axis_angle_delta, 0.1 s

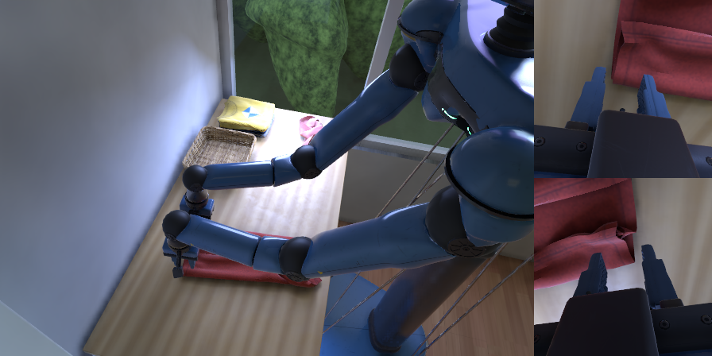R 622 -67 57, 8 7 -99, 100 -5 8, 40. L 633 59 56, 8 -7 -99, -100 3 -8, 37. Base. Camera 369 559 1036, 4 -66 -75, -100 -9 3

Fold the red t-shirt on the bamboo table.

right position: 0.2 0.1 -0.3; rotation: -0.06 0.99 -0.14 3.7
left position: 0.2 0.0 -0.2; rotation: -0.06 1.00 0.00 3.6
base: 0.0 0.0 0.0
